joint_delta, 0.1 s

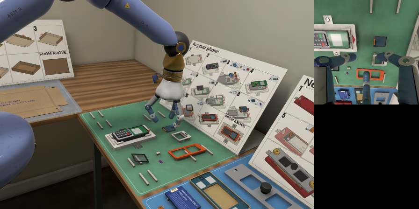R joints -6 51 -16 75 15 58 14, 620 -38 885, -2 1 -100, 89 -46 -2, 53, tips 0 -35 139, 30 17 140, -30 17 140. Torso joints 541. Camera 205 -632 1293, 48 76 -44, 86 -50 7

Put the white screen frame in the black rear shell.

R524571504378500538501487t500505498i493496497m507496497
